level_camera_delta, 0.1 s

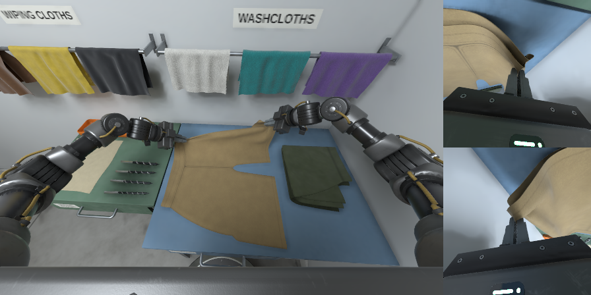R 217 509 569, -46 69 55, -33 44 -83, 4. L -180 561 511, 61 69 39, -6 -45 89, 4. Base. Head 0 50. Camera 1450, 0 77 64, 100 0 0

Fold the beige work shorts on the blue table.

R501481483508487493496 L497489491510511505500 B500500500
